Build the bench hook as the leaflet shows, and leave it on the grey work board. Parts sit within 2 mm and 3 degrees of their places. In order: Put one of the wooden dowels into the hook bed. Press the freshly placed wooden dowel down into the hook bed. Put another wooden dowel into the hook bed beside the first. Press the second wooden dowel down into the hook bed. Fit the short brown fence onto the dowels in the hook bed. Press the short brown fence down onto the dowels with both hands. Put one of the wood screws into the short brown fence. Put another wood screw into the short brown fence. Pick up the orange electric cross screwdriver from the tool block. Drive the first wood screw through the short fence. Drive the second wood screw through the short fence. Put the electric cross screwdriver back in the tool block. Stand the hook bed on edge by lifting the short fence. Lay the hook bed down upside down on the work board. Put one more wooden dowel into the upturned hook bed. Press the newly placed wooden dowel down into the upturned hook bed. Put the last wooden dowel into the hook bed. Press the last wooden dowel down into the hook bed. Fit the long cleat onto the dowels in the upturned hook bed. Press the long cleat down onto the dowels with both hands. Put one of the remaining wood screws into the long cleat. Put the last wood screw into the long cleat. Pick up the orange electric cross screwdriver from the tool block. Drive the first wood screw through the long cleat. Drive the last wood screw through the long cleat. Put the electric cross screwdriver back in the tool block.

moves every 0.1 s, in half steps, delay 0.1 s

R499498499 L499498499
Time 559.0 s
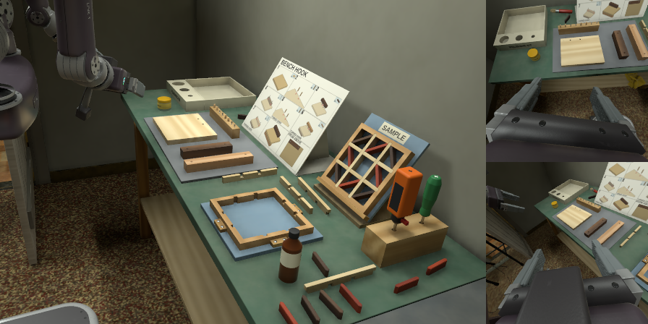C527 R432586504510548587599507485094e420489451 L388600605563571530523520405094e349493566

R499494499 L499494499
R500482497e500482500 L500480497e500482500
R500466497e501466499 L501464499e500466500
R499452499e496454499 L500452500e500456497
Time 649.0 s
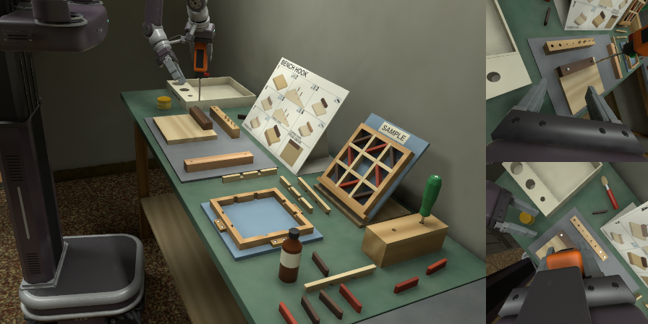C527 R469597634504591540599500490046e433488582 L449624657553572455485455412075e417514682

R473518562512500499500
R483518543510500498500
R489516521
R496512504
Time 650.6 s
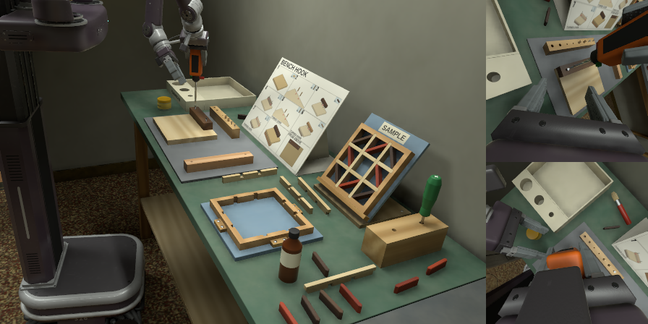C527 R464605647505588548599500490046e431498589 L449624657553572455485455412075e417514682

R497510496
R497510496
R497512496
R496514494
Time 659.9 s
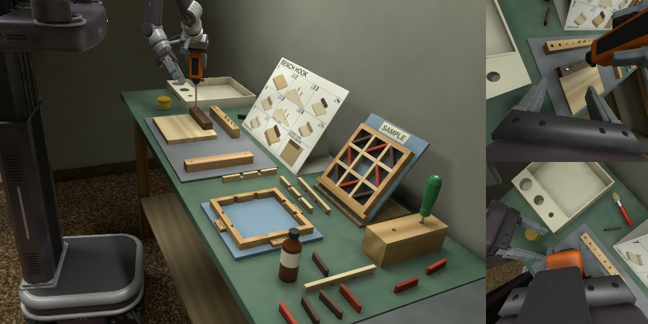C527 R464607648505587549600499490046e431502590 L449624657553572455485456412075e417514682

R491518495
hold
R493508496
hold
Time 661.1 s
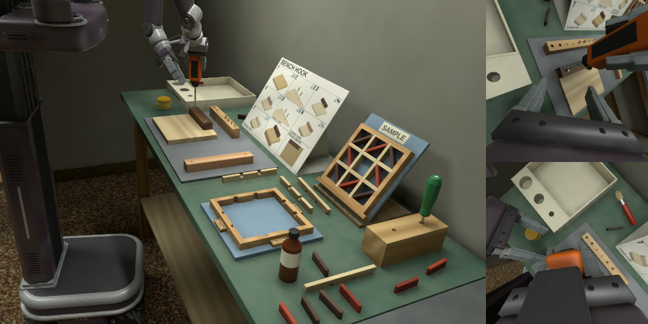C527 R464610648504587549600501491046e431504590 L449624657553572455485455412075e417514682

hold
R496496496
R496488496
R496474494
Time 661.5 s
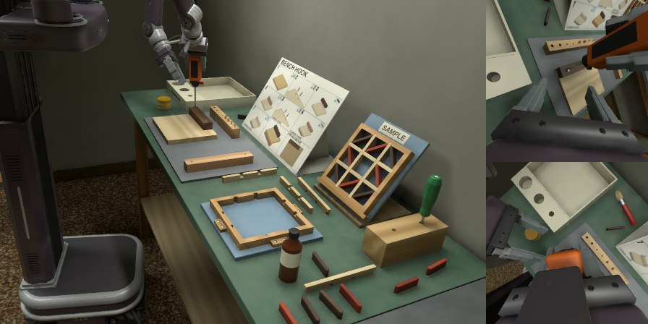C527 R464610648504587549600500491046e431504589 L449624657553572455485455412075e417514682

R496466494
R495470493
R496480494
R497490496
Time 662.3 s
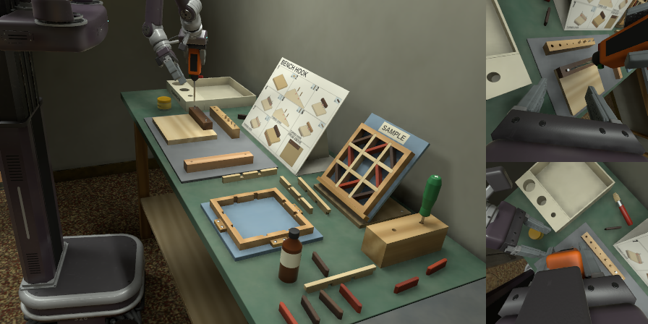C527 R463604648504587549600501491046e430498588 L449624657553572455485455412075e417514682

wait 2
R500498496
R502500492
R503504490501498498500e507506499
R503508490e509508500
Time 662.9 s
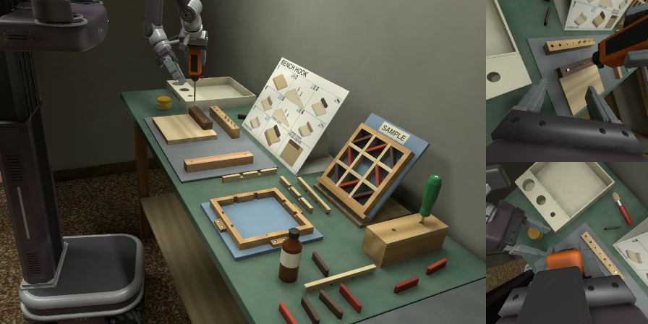C527 R464604647504587549600501491046e430498588 L449624657553572455485455412075e417514682

R502510492e508510502
R498510495
R497510496
R497510496
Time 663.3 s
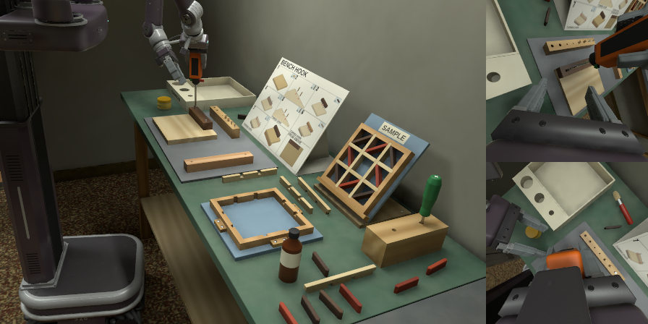C527 R464607646504587549600500491046e431500588 L449624657553572455485455412075e417514682

R499508497502500501500
R499506497
hold
hold
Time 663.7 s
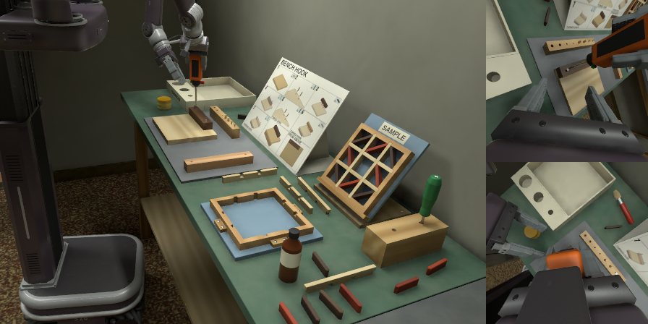C527 R464608646504587549600500491046e432502588 L449624657553572455485455412075e417514682

hold
hold
hold
hold
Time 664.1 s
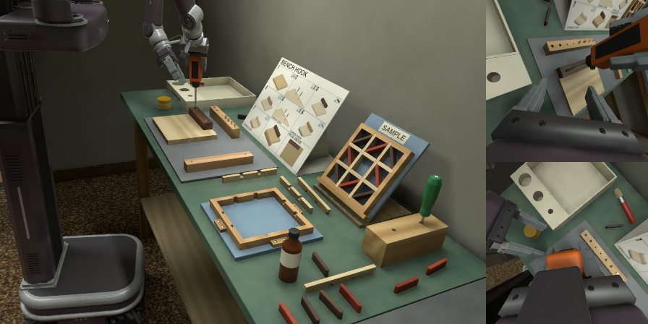C527 R464610646504587549600501491046e432503589 L449625657553572455485455412075e417514682

R496494498
hold
R498494499
hold
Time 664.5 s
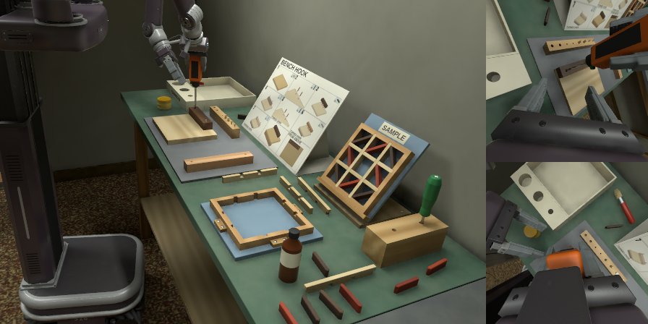C527 R464609646504587549600500491046e431503589 L449624657553572455485455412075e417514682

hold
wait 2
R498498499
hold
R496498498
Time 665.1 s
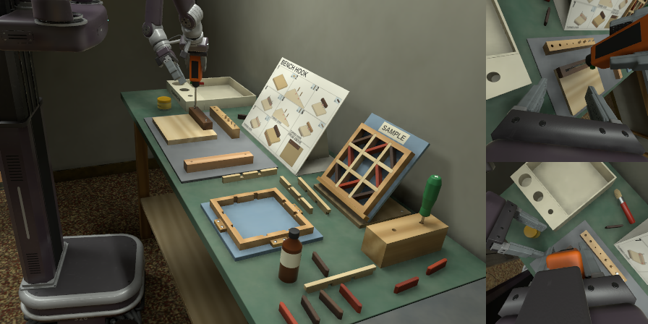C527 R464609646504587549600500491046e432503589 L449624657553572455485455412075e417514682

R497498496
hold
R498498499
hold
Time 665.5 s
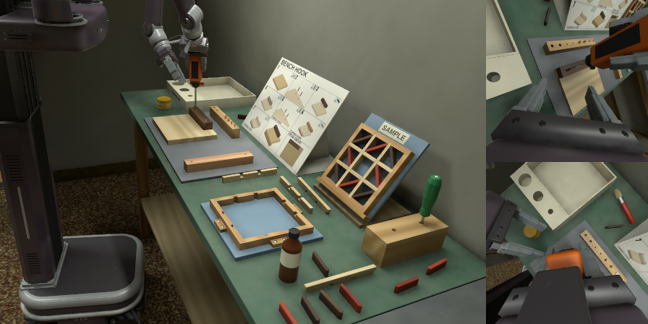C527 R464610646504587549600500491046e431503589 L449624657553572455485455412075e417514682

hold
hold
R499492497
R497484496
R496474498
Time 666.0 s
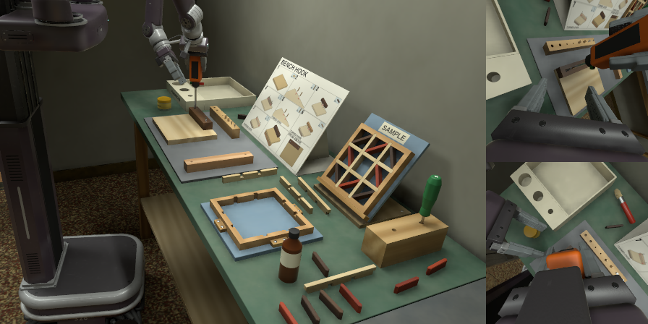C527 R464609646504587549600500491046e432503589 L449624657553572455485455412075e417514682

R496468498
R498472499
R498480499
hold
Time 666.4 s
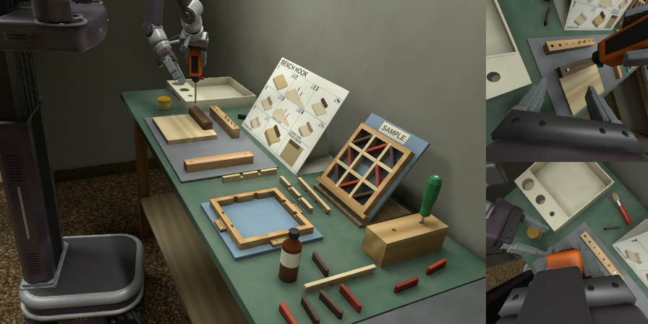C527 R464604646504587549600501491046e431498588 L449624657553572455485455412075e417514682

R499494497
hold
hold
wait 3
R497498496
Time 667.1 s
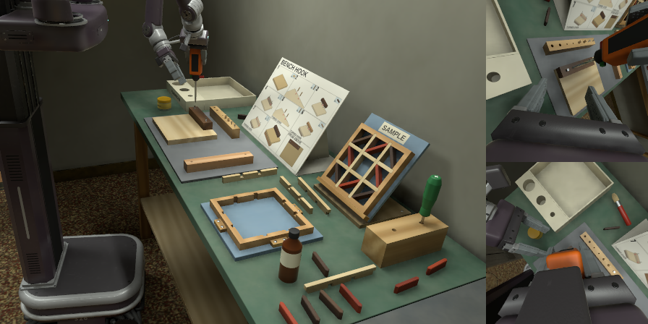C527 R464603646504587549600501491046e431498588 L449624657553572455485455412075e417514682

hold
hold
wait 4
R497498501
R496502503
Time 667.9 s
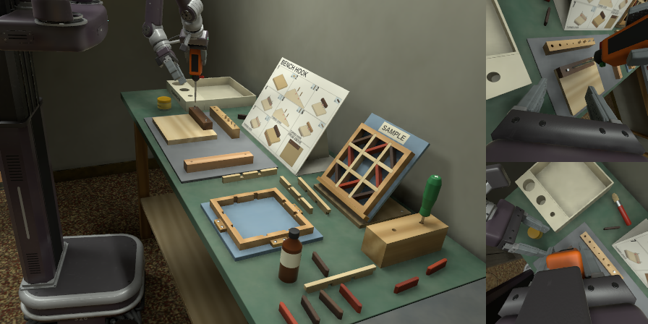C527 R464603646504587549600501491046e431498588 L449624657553572455485455412075e417514682

R493504505498500499500
R492506507
R494508504
R496510500
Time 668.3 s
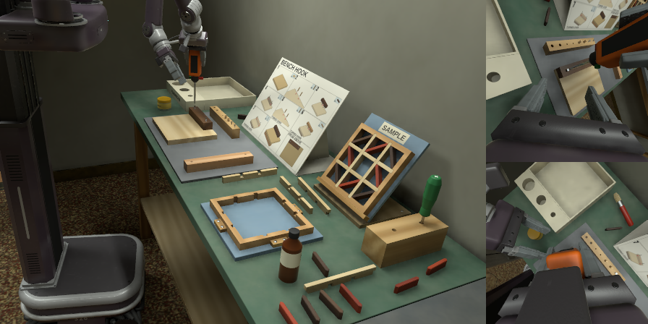C527 R463605648504587549600500491046e430499589 L449624657553572455485455412075e417514682

R496512498
R499512497
R497510496
R497506496
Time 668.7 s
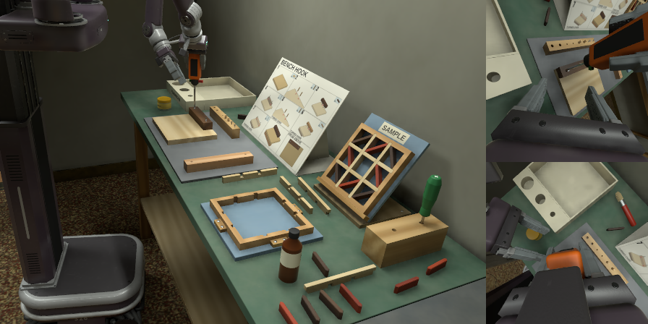C527 R463609648504587549600500491046e431502590 L449624657553572455485455412075e417514682

hold
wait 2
R497498496
hold
R497498496
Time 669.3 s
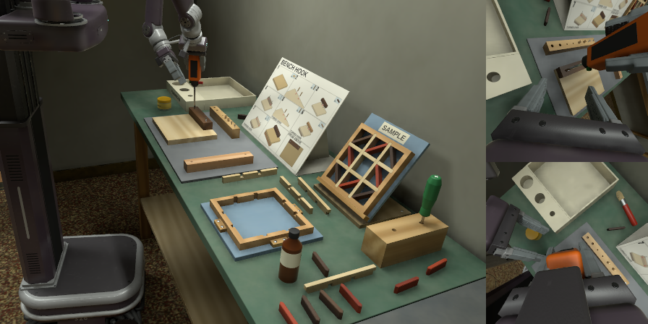C527 R463610649504587549600500491046e431503590 L449624657553572455485455412075e417514682

R498498495
R498500495
hold
hold
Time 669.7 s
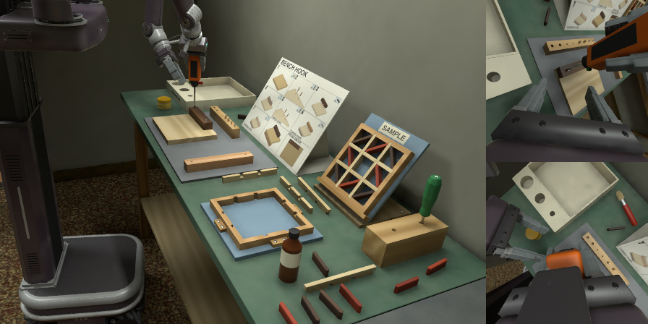C527 R463610648504587549600500491046e431503590 L449624657553572455485455412075e417514682

R497502496
hold
hold
R497496496
R497488496
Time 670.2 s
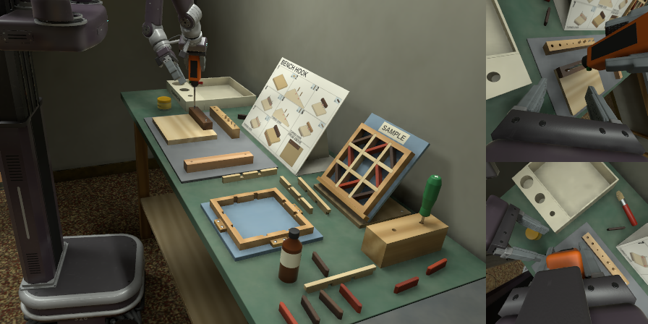C527 R463610648504587549600500491046e431504590 L449624657553572455485455412075e417514682

R499474497
R499466497
R498472495
R497480496
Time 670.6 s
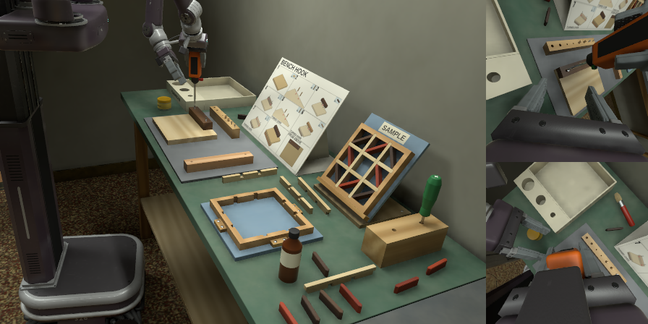C527 R463606648504587549600500491046e430500589 L449624657553572455485455412075e417514682

R497488496
hold
hold
hold
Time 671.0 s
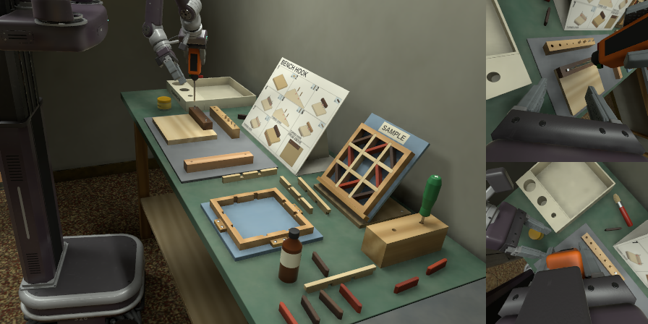C527 R463604648504587549600500491046e430498589 L449624657553572455485455412075e417514682

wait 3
R499498497502500501500
R500500496
R500504491
R500508491
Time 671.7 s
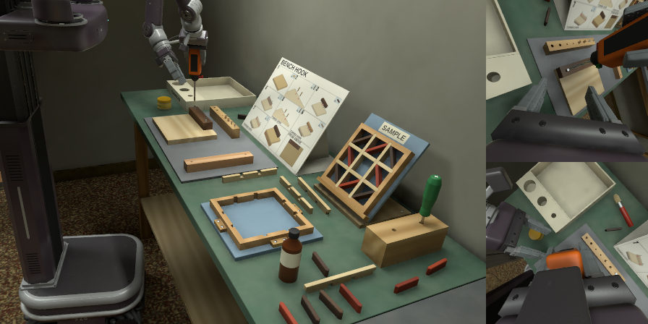C527 R463604648504587549600501491046e430499589 L449624657553572455485455412075e417514682

R498510495
R497510496
R499510497
R499510497
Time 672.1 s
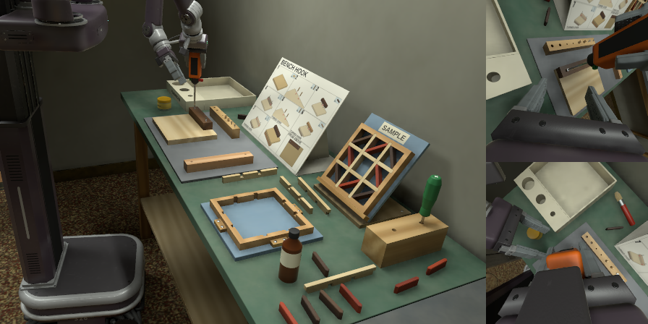C527 R463607647503587549600501491046e431501589 L449624657553572455485455412075e417514682

R498512495
R498516495
hold
R497516496500500500500
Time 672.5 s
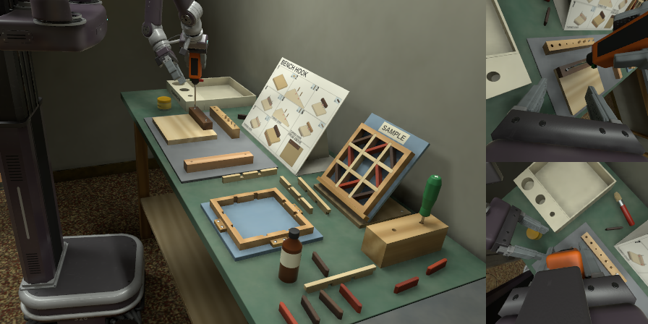C527 R464607647504587549600501491046e431502589 L449624657553572455485456412075e417514682

hold
hold
hold
hold
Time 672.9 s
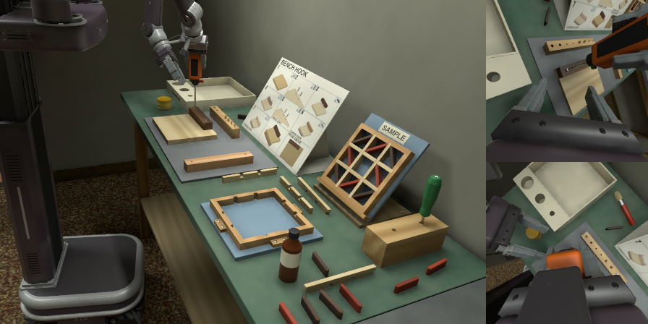C527 R464608647504587549600501492046e431502589 L449624657553572455485455412075e417514682

R498512499
hold
hold
R498512499
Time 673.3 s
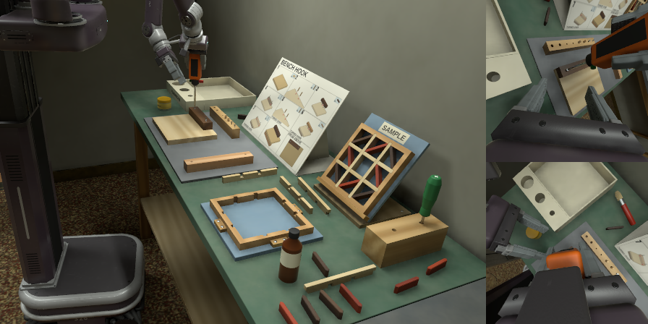C527 R464608647504587549600501492046e431502589 L449624657553572455485455412075e417514682

hold
R498512499
hold
hold
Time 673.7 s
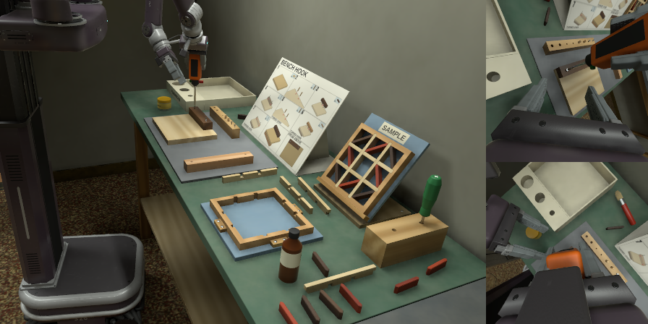C527 R464608647504587549600501492046e431502589 L449624657553572455485455412075e417514682

hold
R498510499
R498512499
hold
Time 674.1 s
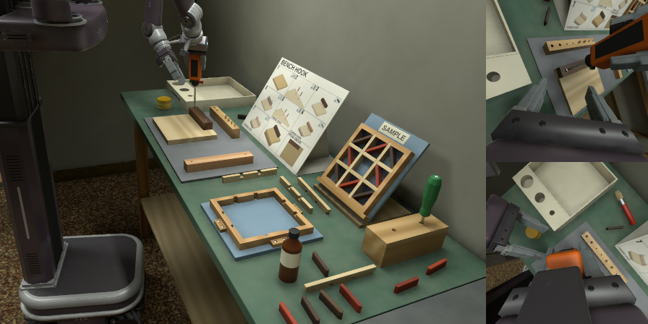C527 R464609647503587549600501492046e431503589 L449624657553572455485455412075e417514682

hold
R498512499
hold
R498512499
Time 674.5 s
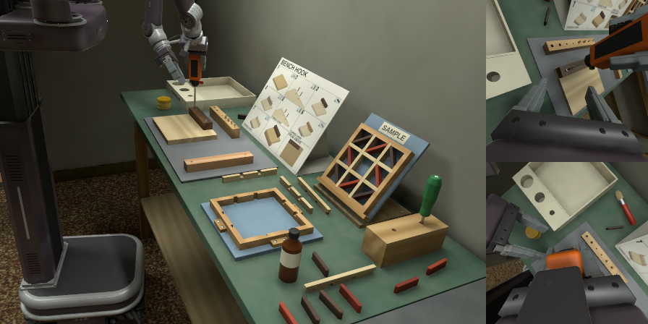C527 R464609647503587549600501492046e431503589 L449624657553572455485455412075e417514682

hold
R498512499
R498512499
R498514499
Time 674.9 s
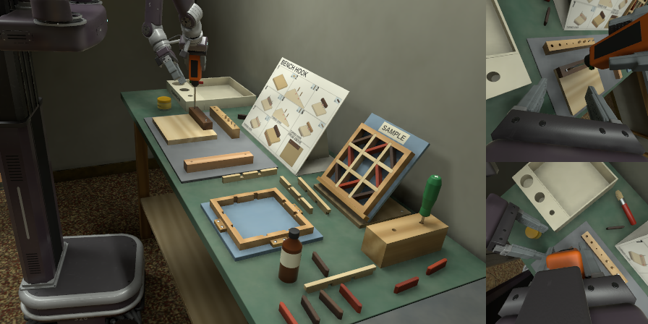C527 R464609647504587549600500492046e431503589 L449624657553572455485455412075e417514682

hold
hold
R498514499
hold
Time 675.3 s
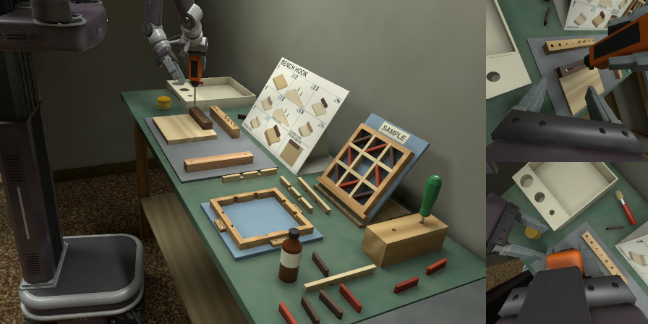C527 R464609647504587549600500492046e431503589 L449624657553572455485456412075e417514682

R498514499
R498514499
R498514499
R498514499
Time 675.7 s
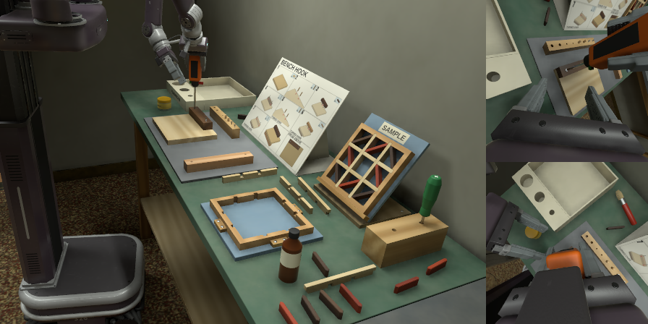C527 R463610647503587549600500492046e431504589 L449624657553572455485456412075e417514682

R498514499
R498516499
hold
hold
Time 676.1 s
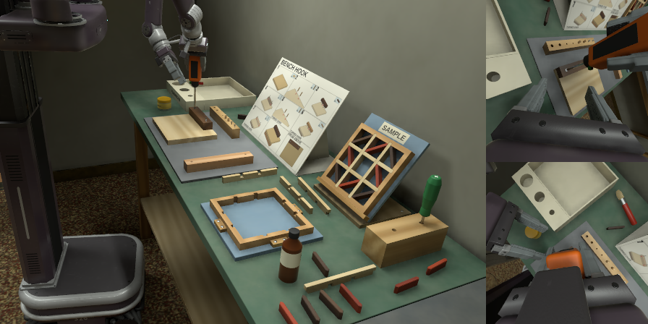C527 R463610647503587549600500492046e431504589 L449624657553572455485456412075e417514682

hold
R498516499
hold
R498516499
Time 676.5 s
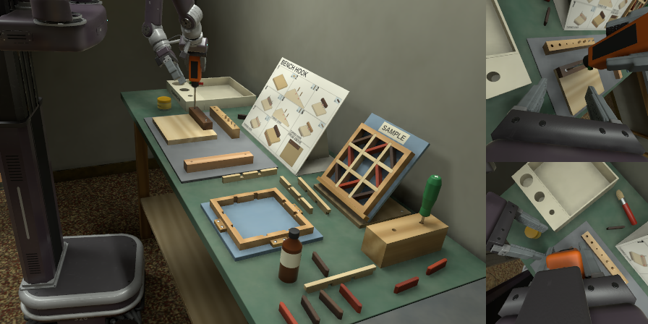C527 R463610647503587549600500492046e431504589 L449624657553572455485456412075e417514682

hold
R498516499
R498518499
hold
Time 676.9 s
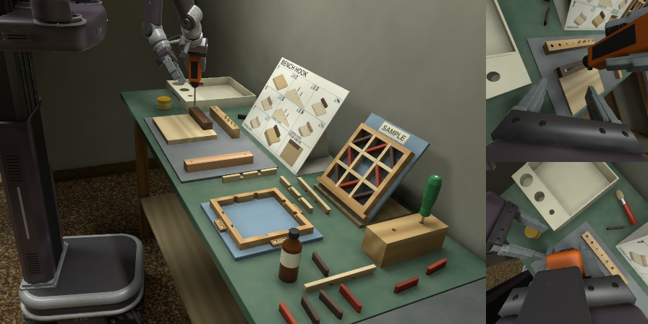C527 R463610647503587549600500492046e431504589 L449624657553572455485456412075e417514682

hold
hold
hold
hold
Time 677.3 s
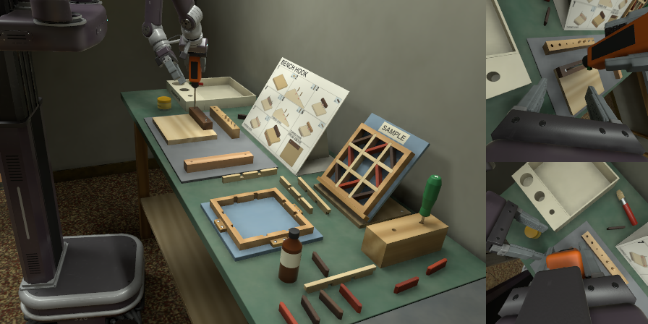C527 R463610647503587549600500493046e432504589 L449624657553572455485456412075e417514682

hold
R498506499
R499494497
R501472494
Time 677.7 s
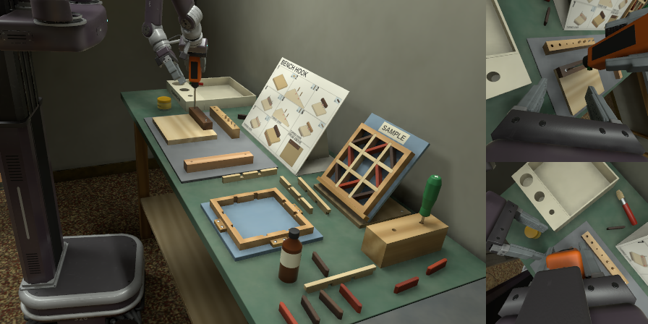C527 R463610647504587549600500492046e431504589 L449624657553572455485455412075e417514682

R505456485
R515458458
R523472433
R534484416
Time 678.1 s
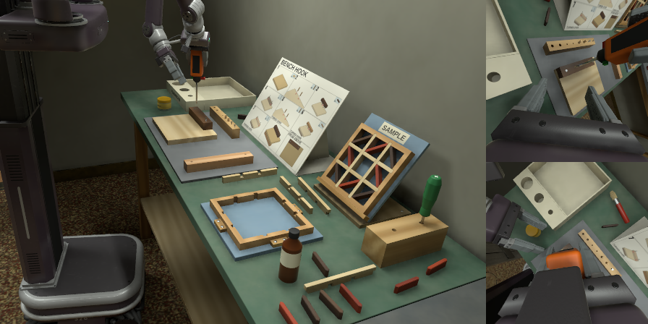C527 R466603641504587550600501491046e431498585 L449624657553572455485455412075e417514682

R540494408
R540498413498500499500
R533502422
R520510447
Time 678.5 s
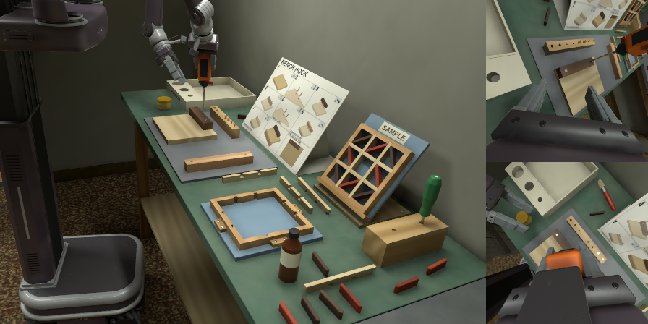C527 R475602623504587550600501491046e435496574 L449624657553572455485455412075e417514682

R510516471
R503514486
R498508495
hold
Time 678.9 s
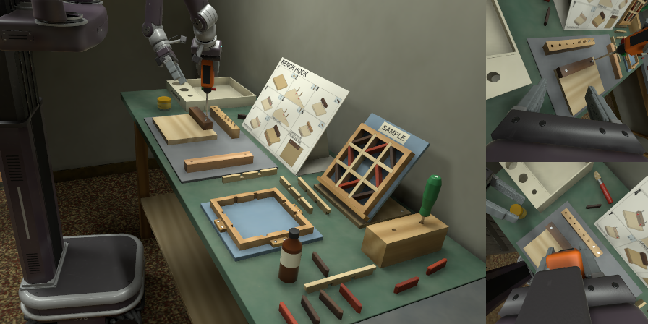C527 R477605617504587549600500491046e438498570 L449624657553572455485455412075e417514682

R497500496
R497498496
hold
hold
hold
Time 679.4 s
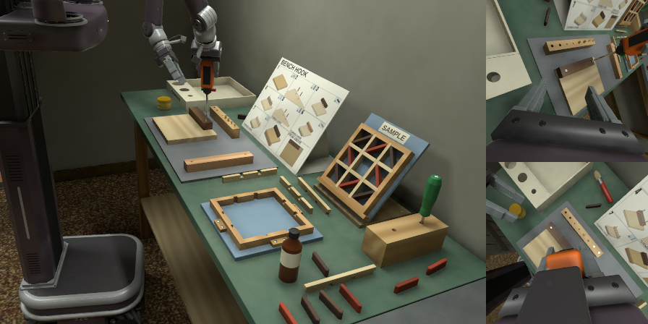C527 R477606617504587549600500491046e438499570 L449624657553572455485455412075e417514682

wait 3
R498498499
R496500498
R496500498
R496498498
R496498498
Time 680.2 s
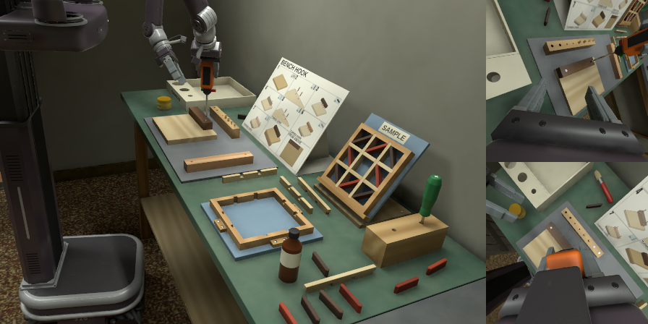C527 R477606618504587549600500491046e438499571 L449624657553572455485455412075e417514682

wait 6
R497498496
R497502496
R498506499
R496508498
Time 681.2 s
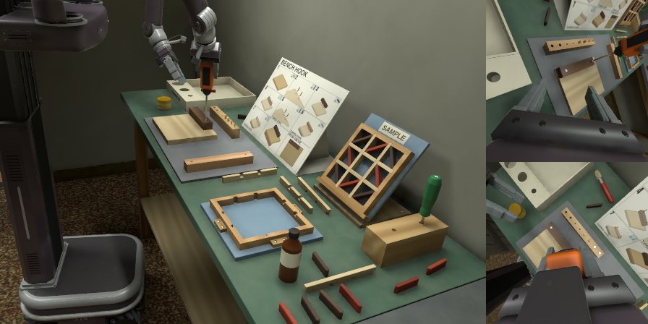C527 R477607618504587549600500491046e438500571 L449624657553572455485455412075e417514682

R497514496
R497516496499500502500
R498514499
R496514498
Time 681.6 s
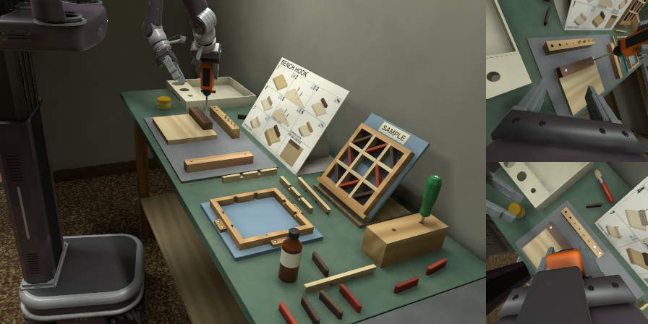C527 R477608618504587549600500491046e439500571 L449624657553572455485455412075e417514682

hold
hold
hold
R496514498
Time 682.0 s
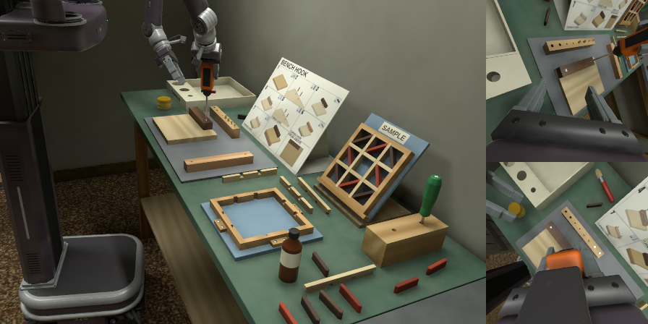C527 R477608618504587549600501492046e439501571 L449624657553572455485455412075e417514682

hold
R496514498
hold
R497514496
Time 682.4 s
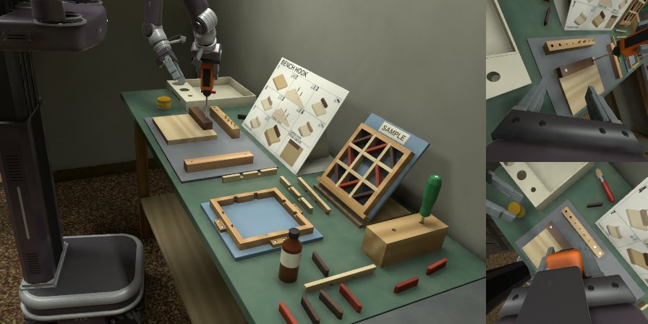C527 R477608618503587549600501492046e439501571 L449624657553572455485455412075e417514682

R497514496
R496514498
R496514498
hold
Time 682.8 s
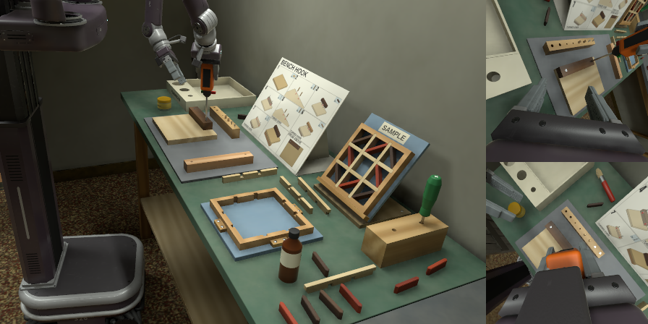C527 R477608618503587549600501492046e439501571 L449624657553572455485455412075e417514682

hold
hold
hold
R496514498
